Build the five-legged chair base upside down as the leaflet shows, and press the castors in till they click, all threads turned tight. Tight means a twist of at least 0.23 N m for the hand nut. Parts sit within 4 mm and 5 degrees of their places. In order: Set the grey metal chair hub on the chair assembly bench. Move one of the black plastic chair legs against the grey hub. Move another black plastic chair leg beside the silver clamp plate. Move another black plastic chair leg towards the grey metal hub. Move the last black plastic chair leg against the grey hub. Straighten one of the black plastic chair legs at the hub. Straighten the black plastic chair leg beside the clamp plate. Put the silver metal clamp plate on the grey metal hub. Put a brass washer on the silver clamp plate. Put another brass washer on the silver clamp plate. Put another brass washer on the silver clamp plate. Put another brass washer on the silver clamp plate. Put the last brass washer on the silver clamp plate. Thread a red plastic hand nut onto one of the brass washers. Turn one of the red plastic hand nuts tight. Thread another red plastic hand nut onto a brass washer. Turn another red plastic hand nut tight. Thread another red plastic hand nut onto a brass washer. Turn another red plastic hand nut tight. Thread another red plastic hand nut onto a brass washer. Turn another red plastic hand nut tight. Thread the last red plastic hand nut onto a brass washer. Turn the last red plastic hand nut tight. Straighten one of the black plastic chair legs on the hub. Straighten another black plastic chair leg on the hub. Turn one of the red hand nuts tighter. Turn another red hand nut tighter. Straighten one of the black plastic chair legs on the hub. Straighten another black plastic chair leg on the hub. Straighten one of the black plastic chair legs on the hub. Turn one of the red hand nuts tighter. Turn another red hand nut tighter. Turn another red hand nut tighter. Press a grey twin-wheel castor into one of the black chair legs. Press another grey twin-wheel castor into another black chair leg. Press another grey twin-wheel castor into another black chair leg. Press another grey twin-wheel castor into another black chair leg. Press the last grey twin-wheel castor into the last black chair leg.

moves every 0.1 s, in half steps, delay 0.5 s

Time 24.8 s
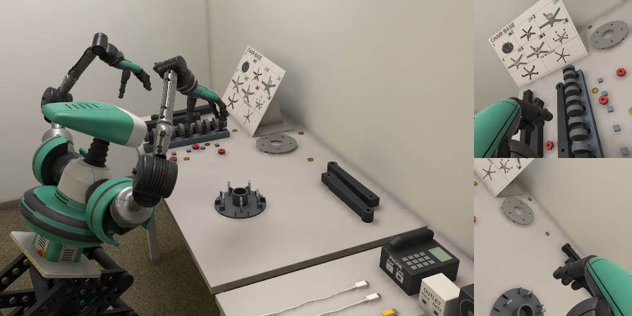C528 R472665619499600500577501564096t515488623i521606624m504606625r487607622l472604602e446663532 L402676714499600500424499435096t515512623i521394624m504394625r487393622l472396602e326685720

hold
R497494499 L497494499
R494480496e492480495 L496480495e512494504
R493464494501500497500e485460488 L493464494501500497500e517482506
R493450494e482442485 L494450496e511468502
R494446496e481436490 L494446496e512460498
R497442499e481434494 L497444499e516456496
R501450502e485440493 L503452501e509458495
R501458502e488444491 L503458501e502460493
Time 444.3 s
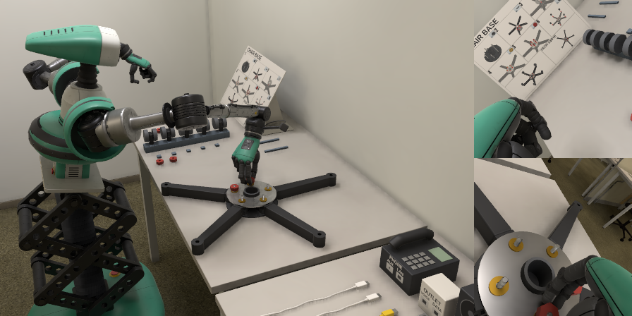C528 R506726636501600500450501413025t515525625i524564625m507566625r490543555l478542551e463651603 L395697795500600500401501489021t517478607i517428608m507456575r491460566l478461560e297672764

R500500500500496500500i500501500r500497504
R504496500500472500500r500499505l500500502
R506492500500442500500i500501500e492474490
R504490500499414498500r500501503l500500502
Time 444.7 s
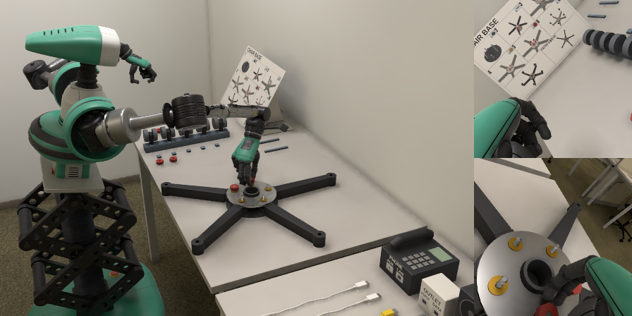C528 R506726636501600500451501413035t515521624i524570625m507572625r490542557l478541552e463651603 L395697795500600500401501489021t517478607i517428608m507456575r491460566l478461560e297672764

R502490499499394498500l500500502
R500492500499386498500e482500421
R500492500499384498500e477520402
R501492502501384497500l501500501e469534392
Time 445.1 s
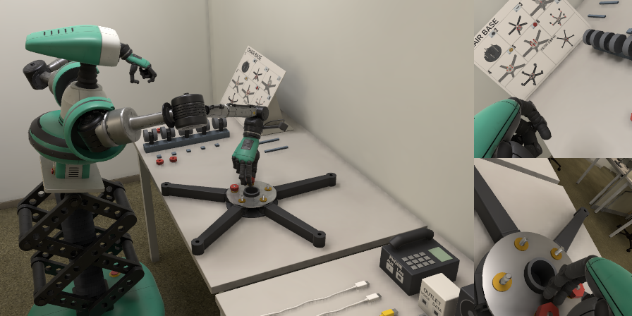C528 R507726636500600501463501407035t515522625i524571625m507572625r490540564l478540556e463651603 L395697795500600500401500489021t517478607i517428608m507456575r491460566l478461560e297672764

R501492502501384497500e459544389
R500492500499384498500
R499494498499384498500
R499494498499388498500
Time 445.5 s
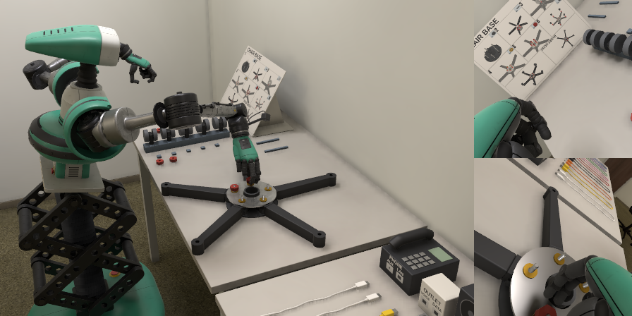C528 R507725636500600500538500407036t515522625i524572625m507572625r490540566l478539558e459646593 L395697796501600500401501489021t517478607i517428608m507456575r491460566l478461560e297672764

R499496498499390498500
R501498497502398499500
R503500497502408499500
R501500497502414499500
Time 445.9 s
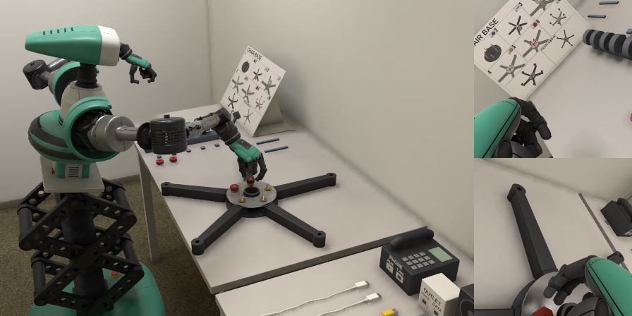C528 R507724637499600500591501458036t515522625i524572625m507572625r490540566l479539559e451654571 L395697795500600500401501489021t517478607i517428608m507456575r491460566l478461560e297672764

R501500497501418502500
R501500497501418502500
R501502497501416502500
R501502497501410502500
